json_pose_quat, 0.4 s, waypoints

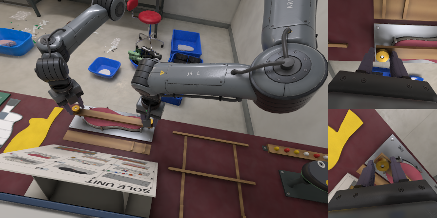R 565 -39 72, 1 -1 -100, -99 -11 -1, 39. L 357 194 72, 0 -1 -100, 55 -84 1, 39. Base. Camera 580 458 646, -44 -39 -81, -76 64 10
{"right": {"position": [0.565, -0.039, 0.072], "rotation": [0.001, 0.745, -0.667, 0.005], "gripper": 0.039}, "left": {"position": [0.357, 0.194, 0.072], "rotation": [0.004, 0.958, 0.287, 0.000], "gripper": 0.039}, "base": [0.000, 0.000, 0.000]}

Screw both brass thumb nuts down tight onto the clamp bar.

{"right": {"position": [0.566, -0.039, 0.072], "rotation": [0.001, 0.952, -0.306, 0.002]}, "left": {"position": [0.357, 0.193, 0.072], "rotation": [0.001, 0.758, 0.652, 0.001]}}
